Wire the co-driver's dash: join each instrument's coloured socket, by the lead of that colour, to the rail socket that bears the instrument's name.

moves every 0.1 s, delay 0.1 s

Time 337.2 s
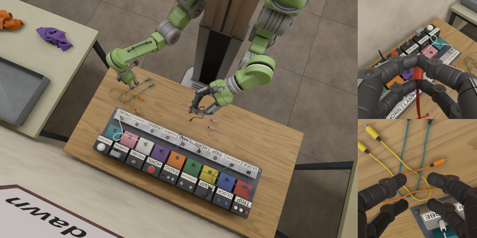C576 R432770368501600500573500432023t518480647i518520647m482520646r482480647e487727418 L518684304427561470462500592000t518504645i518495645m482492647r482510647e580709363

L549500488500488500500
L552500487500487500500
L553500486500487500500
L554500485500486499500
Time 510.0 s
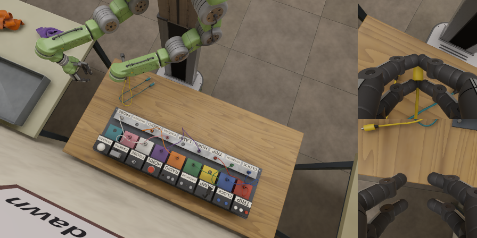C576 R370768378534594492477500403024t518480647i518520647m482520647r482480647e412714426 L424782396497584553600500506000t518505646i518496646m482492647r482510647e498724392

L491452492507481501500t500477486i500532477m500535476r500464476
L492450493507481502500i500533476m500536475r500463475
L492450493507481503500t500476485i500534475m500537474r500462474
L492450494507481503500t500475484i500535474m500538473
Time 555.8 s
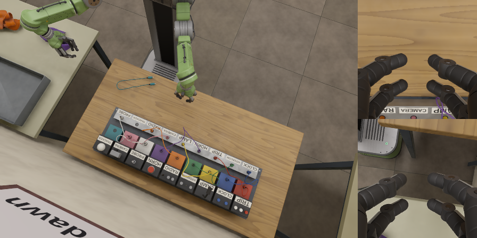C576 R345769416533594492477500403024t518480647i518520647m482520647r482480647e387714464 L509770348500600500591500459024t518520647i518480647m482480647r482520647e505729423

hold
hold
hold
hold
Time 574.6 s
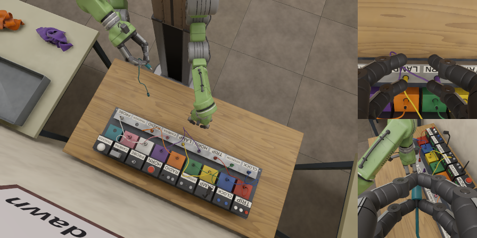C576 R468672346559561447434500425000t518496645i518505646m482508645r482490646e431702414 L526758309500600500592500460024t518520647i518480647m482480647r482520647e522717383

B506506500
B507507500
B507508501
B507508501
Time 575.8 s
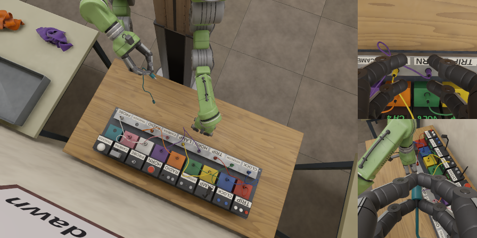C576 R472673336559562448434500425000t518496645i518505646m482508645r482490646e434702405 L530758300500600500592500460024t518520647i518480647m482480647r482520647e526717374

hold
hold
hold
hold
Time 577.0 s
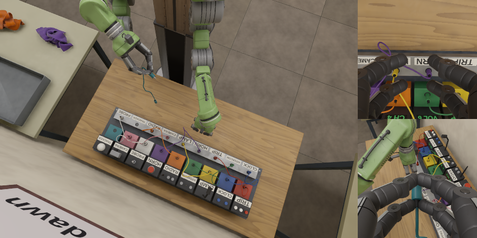C576 R472673337559561448434500425000t518496645i518505646m482508645r482490646e434702405 L530758300500600500592500460024t518520647i518480647m482480647r482520647e526717374

hold
hold
hold
hold
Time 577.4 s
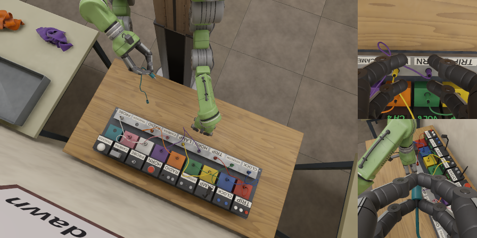C576 R472673337559562448434500425000t518496645i518505646m482508645r482490646e434702405 L530758300500600500592500460024t518520647i518480647m482480647r482520647e526717374

hold
hold
R509503502500498500500
R519507503500495500500
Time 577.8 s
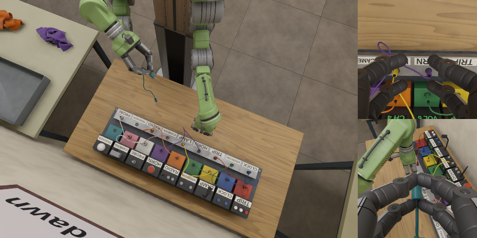C576 R472673337559562448434500425000t518496645i518505646m482508645r482490646e434702405 L530758300500600500592500460024t518520647i518480647m482480647r482520647e526717374

R529511503500493500500
R535513503500491500500
R541517504500489500500
R542522505501488501500
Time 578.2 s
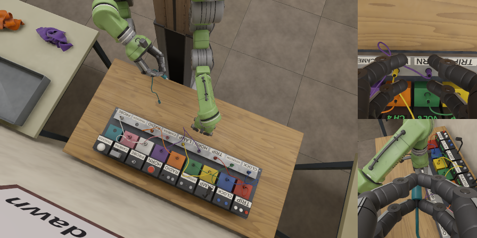C576 R485678338564562455442500418000t518496645i518505646m482508645r482490646e438705404 L530758300500600500592500460024t518520647i518480647m482480647r482520647e526717374

R532528508502489503500
R517534512503489506500
R497538515504491509500
R481540517505493511500
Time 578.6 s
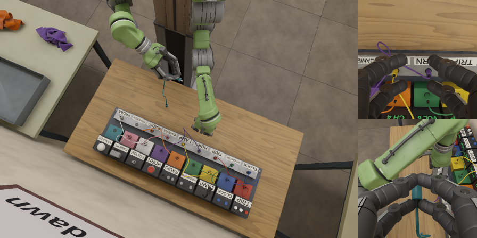C576 R496690341566567467456500410000t518496645i518505646m482508645r482490646e442710405 L530758300500600500592500460024t518520647i518480647m482480647r482520647e526717374

R472539517505495511500
R470539517505495512500
R470539516505495513500
R471539516505495513500
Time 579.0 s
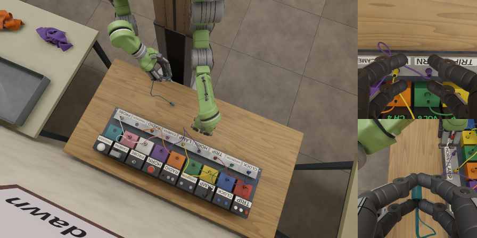C576 R485707348557579477463499407000t518496645i518505646m482508645r482490646e438712414 L530758300500600500592500460024t518520647i518480647m482480647r482520647e526717374

R471539516505496513500
R471540517505496513500
R470540517505495513500e495499524
R470540516504495513500e496500521 Le500497500
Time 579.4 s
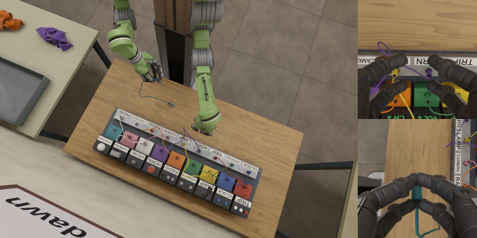C576 R472724354543589486469500405000t518496645i518505646m482508645r482490646e435713424 L530758300500600500592500460024t518520647i518480647m482480647r482520647e526717374

R470540513504495514500e497500518
R471542509504495515500e498502513
R472542502504495517500e499502505
R474542494504495518500e501504495
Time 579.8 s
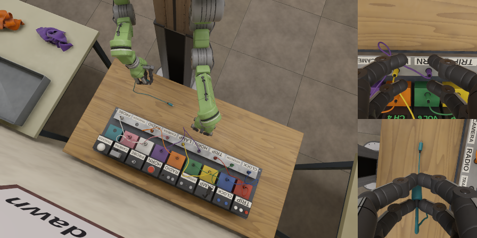C576 R460742359525597494476500403000t518496645i518505646m482508645r482490646e434713431 L530758300500600500592500460024t518520647i518480647m482480647r482520647e526716374

R477539484503495518500e503503484
R480536475503495519500e505503475
R484532466502495519500
R488529459502495518500
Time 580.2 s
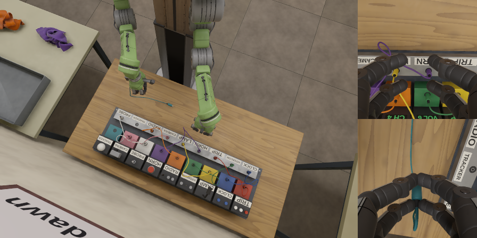C576 R449758351499600501483501401000t518496645i518505646m482508645r482490646e435715426 L530758300500600500592500460024t518520647i518480647m482480647r482520647e526716374

R492525455501496517500
R494523453500496517500
R495522454500496516500
R495522456500496515500
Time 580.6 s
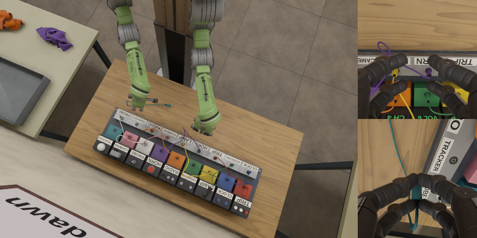C576 R445769333475597504490501401000t518496645i518505646m482508645r482490646e440718407 L530758300500600500592500460024t518520647i518480647m482480647r482520647e526716374

R496523461499497513500
R497523467498497510500
R497523478498498506500
R498523487498499503500
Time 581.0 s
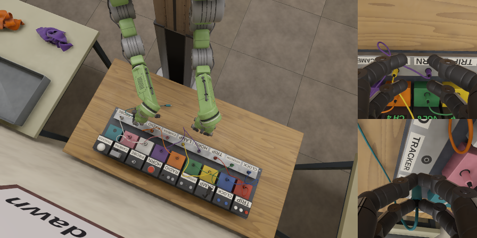C576 R442779318459591504494502400000t518496645i518505646m482508645r482490646e446718391 L530758300500600500592500460024t518520647i518480647m482480647r482520647e526716375

R499521495
R500515498
R500508500
hold
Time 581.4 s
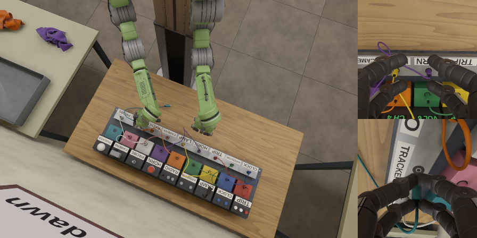C576 R442787315457590503494500400000t518496645i518505646m482508645r482490646e447718387 L530758300500600500592500460024t518520647i518480647m482480647r482520647e526716375

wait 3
R500499501
hold
R500499501
hold
hold
R500504501
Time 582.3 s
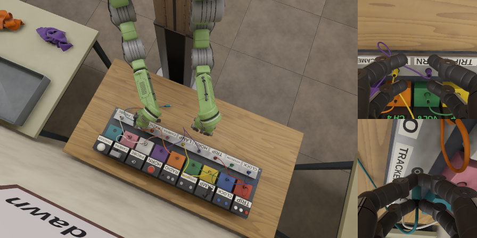C576 R442787315457590502494500400000t518496645i518505646m482508645r482490646e447719387 L530758300500600500592500460024t518520647i518480647m482480647r482520647e526716375

R500509500
R499510500
R499509500
R500508501
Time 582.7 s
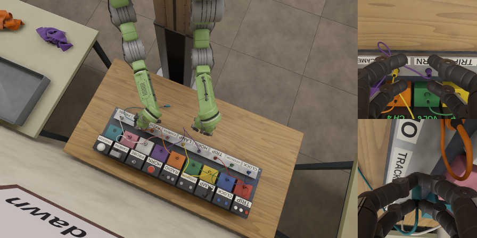C576 R442790315457590503494500400000t518496645i518505646m482508645r482490646e447719386 L530758300500600500592500460024t518520647i518480647m482480647r482520647e526716375

R500508502
R499505502
hold
hold
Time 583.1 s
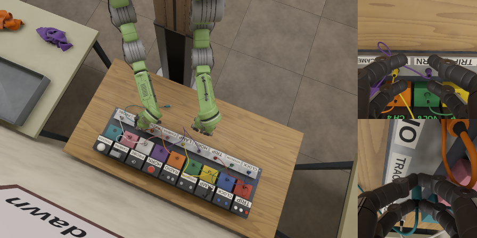C576 R442793314457590502494500400000t518496645i518505646m482508645r482490646e448719385 L530758300500600500592500460024t518520647i518480647m482480647r482520647e526716375

hold
R500504502
R500507502
R500509502
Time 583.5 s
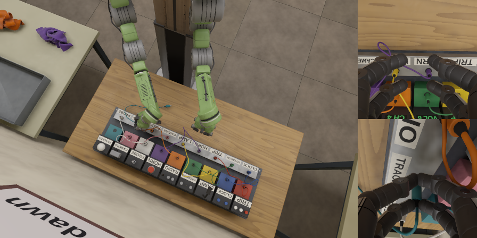C576 R442793314457590502494500400000t518496645i518505646m482508645r482490645e448719385 L530758300500600500592500460024t518520647i518480647m482480647r482520647e526716374

R499512502
R499513502
R499513502
hold
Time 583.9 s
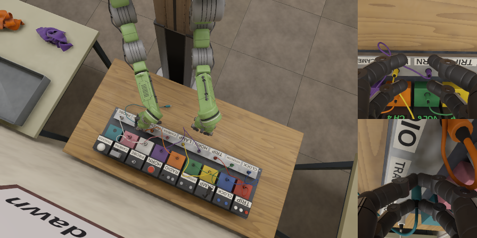C576 R442795314456590502494499400000t518496645i518505646m482508645r482489645e448719384 L530758301500600500592500460024t518520647i518480647m482480647r482520647e526716374

hold
R500507502
R500502502
R499500502
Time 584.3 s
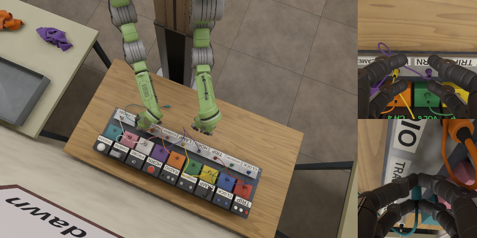C576 R442795314456590502494499400000t518496645i518505646m482508645r482489645e448719384 L530758301500600500592500460024t518520647i518480647m482480647r482520647e526716374

R500498502
R500498502
hold
hold
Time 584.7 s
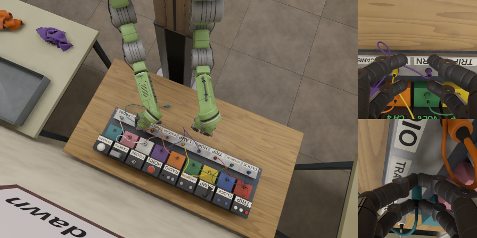C576 R442794314457590503494500400000t518496645i518505646m482508645r482490646e448719385 L530758300500600500592500460024t518520647i518480647m482480647r482520647e526716374

hold
Rm500467477r500535477
Rt500517490i500473483m500474485r500527485
Rt500503497i500492494m500491495r500511495
Rt500492501i500506500m500504501r500498501
Rt500492501i500508501m500506501r500497501
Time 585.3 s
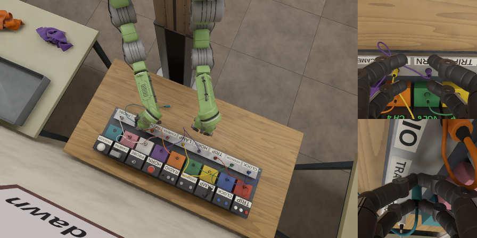C576 R442794315457590502494500400000t518495646i518505646m482508645r482490646e448719385 L530758300500600500592500460024t518520647i518480647m482480647r482520647e526716375

Rr500496501
hold
Rr500499500
R501498501t500497500i500503500m500502500r500498500
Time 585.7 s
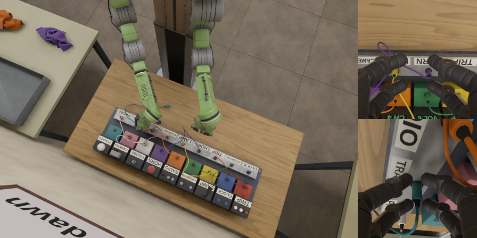C576 R442794315457590502494500400009t518487647i518513647m482514646r482486647e448719385 L530758300500600500592500460024t518520647i518480647m482480647r482520647e526716375

R507491501t500493500i500507500m500506500r500494500
R513482501
R516477501
R516476501500500499500
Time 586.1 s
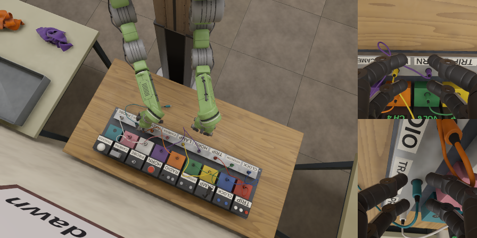C576 R446790314457590502494500400022t518481647i518519647m482519646r482481647e449718385 L530758300500600500592500460024t518520647i518480647m482480647r482520647e526716375

R515475500500499494500e501496501
R514473501500498488500e495499505
R514474504500498483500
R515476508500498480500
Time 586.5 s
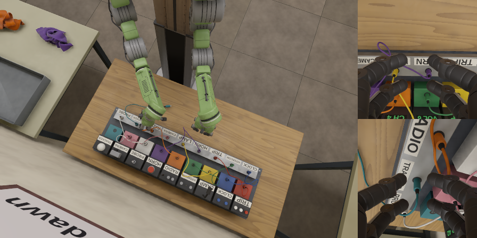C576 R453779314468595501496500400023t518480647i518520647m482520646r482480647e449717387 L530758300500600500592500460024t518520647i518480647m482480647r482520647e526716375

R516482513500498480500
R516488518500498480500
R516495521500498479500
R515499522500498479500
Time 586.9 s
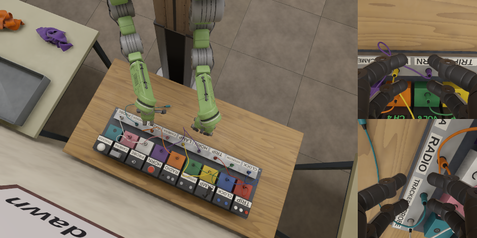C576 R460773320495600500499500400023t518480647i518520647m482520646r482480647e445717393 L530758300500600500592500460024t518520647i518480647m482480647r482520647e526716375

R514504523501497479500
R513507522501497479500
R512510521501498479500
R511512520501498480500
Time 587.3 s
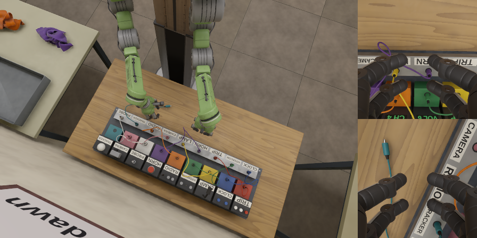C576 R467775328525597500503500400023t518480647i518520647m482520646r482480647e439721403 L530758300500600500592500460024t518520647i518480647m482480647r482520647e526716374

R510514520501498480500
R510515519501497479500
R510516518502497479500
R510517518502498480500
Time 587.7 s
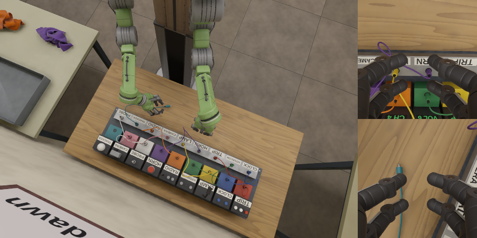C576 R472780336551586503506500400023t518480647i518520647m482520646r482480647e436725410 L530758300500600500592500460024t518520647i518480647m482480647r482520647e526716374

R509518517502498480500
R508519517501498480500
R507520515501498479500
R505523513502498480500
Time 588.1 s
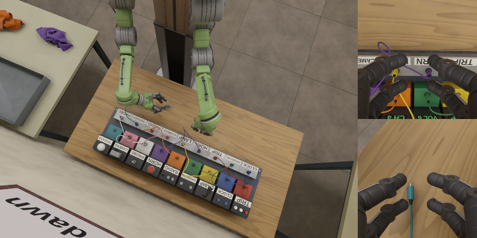C576 R477787342573568507509500400023t518480647i518520647m482520646r482480647e434729414 L530758300500600500592500460024t518520647i518480647m482480647r482520647e526716374

R503522509502498482500
R502519506502498485500
R501512504501499491500
hold
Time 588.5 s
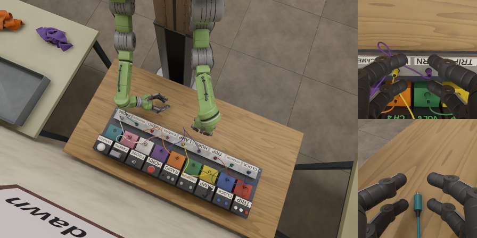C576 R479795346587548511512500401023t518480647i518520647m482520646r482480647e432731409 L530758300500600500592500460024t518520647i518480647m482480647r482520647e526716374

hold
hold
hold
R500506501t500503500i500497500m500498500r500503500
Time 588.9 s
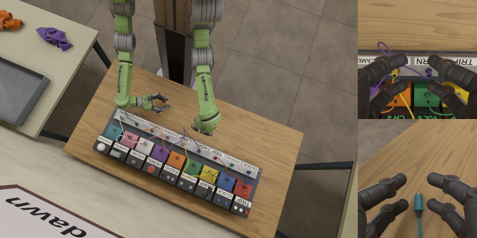C576 R479796346588547511512500401023t518480647i518520647m482520646r482480647e431731408 L530758300500600500592500460024t518520647i518480647m482480647r482520647e526716375

R500513501t500503499i500495499m500496499r500505499
R500516502t500511496i500484494m500484494r500516494
R499515501t500501500i500498500m500498500r500502500
R499513501t500507498i500491497m500491497r500509497
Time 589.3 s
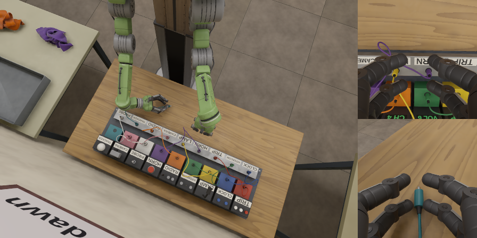C576 R479801346588547511512500401007t518487644i518510644m482511644r482490644e431732406 L530758300500600500592500460024t518520647i518480647m482480647r482520647e526716374

R500509502t500496502i500507503m500506503r500493503
R500505502
Rm500507503
hold
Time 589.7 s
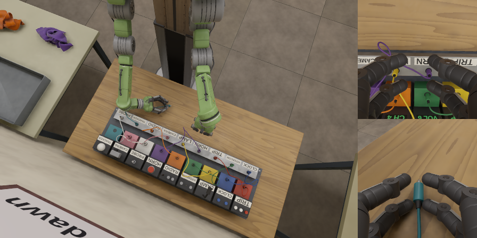C576 R479804346588547511512500401014t518485646i518515646m482514646r482486646e431732403 L530758300500600500592500460024t518520647i518480647m482480647r482520647e526716375

Rr500497501
R500500501500501500500r500498501
R501500501500503500500
R501500502500504500500
R501501502
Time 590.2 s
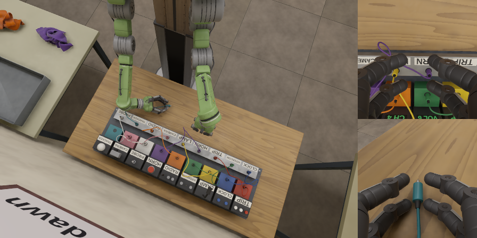C576 R479804346588547509511500401016t518484646i518516647m482515646r482484647e431732404 L530758300500600500592500460024t518520647i518480647m482480647r482520647e526716374

hold
hold
Rt500502500i500497500m500498500r500502500
Rt500504500i500495500m500495500r500505500
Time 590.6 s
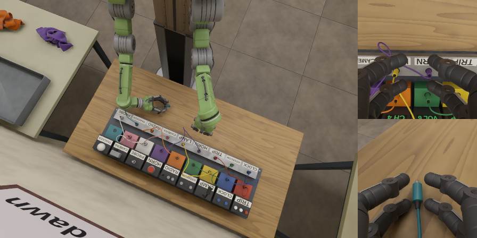C576 R479804346588547507508500400016t518484646i518516647m482516647r482484647e431733406 L530758300500600500592500460024t518520647i518480647m482480647r482520647e526716374

Rt500504500i500495500
R501502502t500504500i500495500m500495500r500506500
Rt500504500i500495500m500494500r500506499
Rt500504500i500495500m500494500r500507499
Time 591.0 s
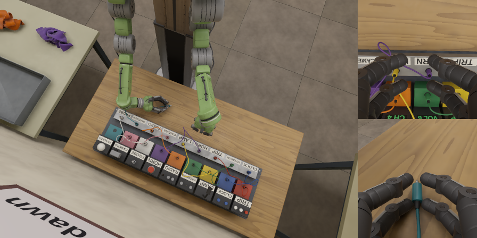C576 R479804346588547508508500400006t518489646i518511647m482512647r482486647e431733406 L530758300500600500592500460024t518520647i518480647m482480647r482520647e526716374

Rt500504500i500495500m500494499r500507499
Rt500504500i500496499m500496499r500503499
Rt500501500i500498499r500503499
Rt500506496i500489494m500487494r500513494
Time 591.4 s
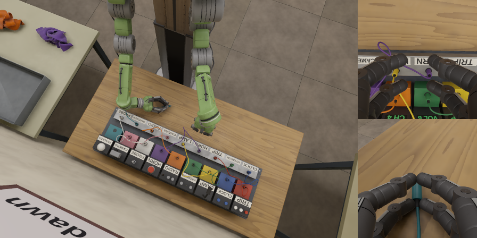C576 R479804346588547507508500400000t518493647i518507647m482510647r482489647e431733405 L530758300500600500592500460024t518520647i518480647m482480647r482520647e526716374

Rt500509495i500485492m500483492r500517492
Rt500510495i500484492m500481491r500518492
Rt500517490i500474484m500470483r500528484
R500500503t500525484i500465474m500461473r500538474
